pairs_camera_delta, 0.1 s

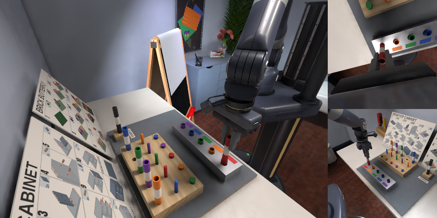R 188 99 478, 3 85 52, -50 -44 75, 17. Base. Camera 471, -3 -85 -52

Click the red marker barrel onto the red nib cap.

position x=+0 y=+3 z=+3 rotation rx=+0.2 ry=+0.0 rz=-0.1 grip=-17 | base forward=+0 left=+0 turn_left=+0.0
